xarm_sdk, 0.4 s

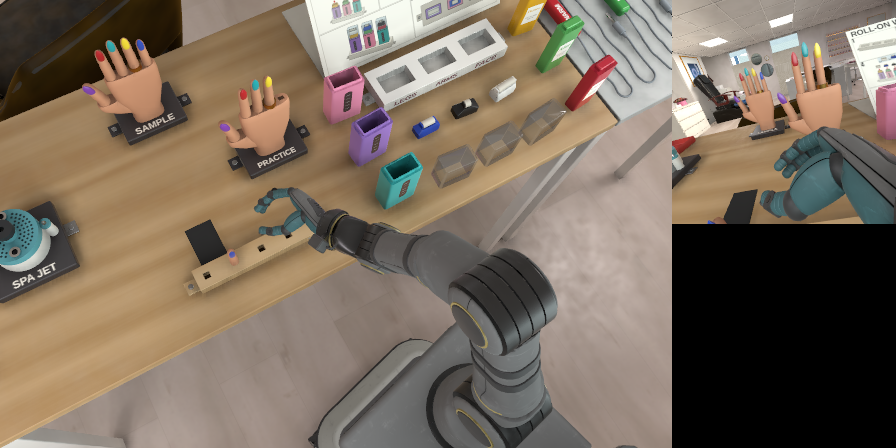R 511 40 98, 49 72 -50, 83 -56 1, 25, tips 13 20 104, 18 57 105, 4 59 105. Base. Camera 177 239 1061, 24 -27 -93, -69 -73 3
arm.set_servo_cartesian([510.9, 40.2, 98.0, 179.2, -60.2, 56.5])
arm.set_gripper_position(265)
arm.move_thumb(13.0, 20.3, 104.2)
arm.move_index(17.5, 57.1, 105.0)
arm.move_middle(3.5, 59.0, 104.9)
base.move(0.0, 0.0, 0.0)

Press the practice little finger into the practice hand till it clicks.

arm.set_servo_cartesian([501.2, 100.5, 75.3, 179.8, -55.0, 56.0])
arm.set_gripper_position(276)
arm.move_thumb(12.5, 20.0, 104.1)
arm.move_index(17.5, 58.9, 104.9)
arm.move_middle(3.5, 58.3, 104.7)
base.move(-0.1, 0.0, 0.0)
